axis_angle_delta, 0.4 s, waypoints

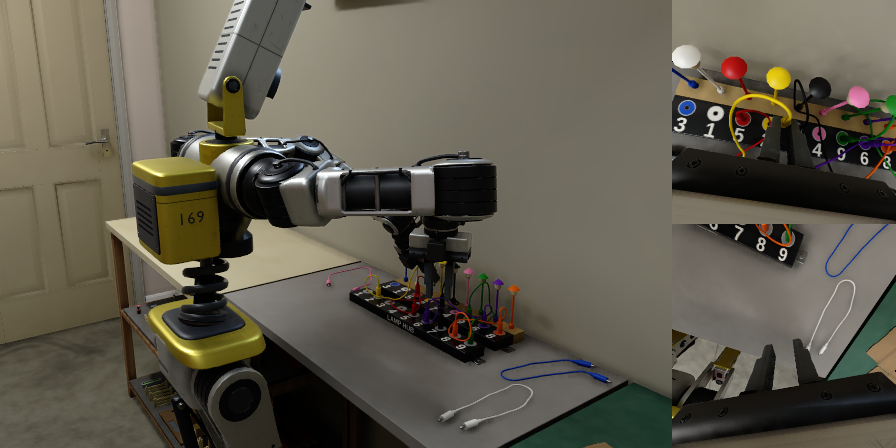R 353 -262 197, 0 -1 -100, 58 -81 0, 25. L 585 10 99, 58 0 -82, 1 -100 0, 10. Base. Camera -415 -1078 643, 53 81 -27, 84 -55 -1

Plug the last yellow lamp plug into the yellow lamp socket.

right position: 0.0 0.0 0.0; rotation: 0.74 0.67 0.02 0.1
left position: 0.1 -0.3 -3.7; rotation: -0.48 -0.87 -0.11 0.1; gripper: 0.0
